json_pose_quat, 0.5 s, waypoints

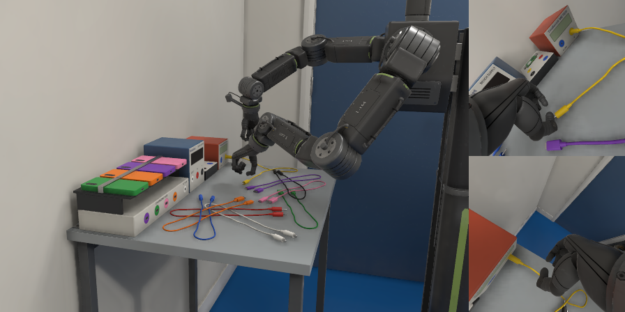R 588 -173 914, 14 36 -92, -10 -92 -37, 6, tips 14 26 90, 15 53 92, 5 36 62, -8 34 56, -18 33 50. L 529 54 851, 3 -1 -100, -97 24 -3, 6, tips 15 -26 91, 15 -53 92, 5 -37 62, -8 -34 55, -18 -33 50. Base. Camera 174 1392 1255, 27 -93 -24, -96 -28 1
{"right": {"position": [0.588, -0.173, 0.914], "rotation": [0.186, -0.979, 0.063, -0.062], "gripper": 0.006, "thumb": [0.014, 0.026, 0.090], "index": [0.015, 0.053, 0.092], "middle": [0.005, 0.036, 0.062], "ring": [-0.008, 0.034, 0.056], "little": [-0.018, 0.033, 0.050]}, "left": {"position": [0.529, 0.054, 0.851], "rotation": [0.010, -0.617, 0.787, -0.012], "gripper": 0.006, "thumb": [0.015, -0.026, 0.091], "index": [0.015, -0.053, 0.092], "middle": [0.005, -0.037, 0.062], "ring": [-0.008, -0.034, 0.055], "little": [-0.018, -0.033, 0.050]}, "base": [0.000, 0.000, 0.000]}

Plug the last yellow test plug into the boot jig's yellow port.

{"right": {"rotation": [0.186, -0.979, 0.062, -0.063], "gripper": 0.007, "index": [0.014, 0.054, 0.091], "middle": [0.005, 0.036, 0.061]}, "left": {"position": [0.520, 0.023, 0.821], "rotation": [0.010, -0.610, 0.793, -0.012], "thumb": [0.014, -0.026, 0.090], "ring": [-0.009, -0.034, 0.056], "little": [-0.018, -0.033, 0.051]}}
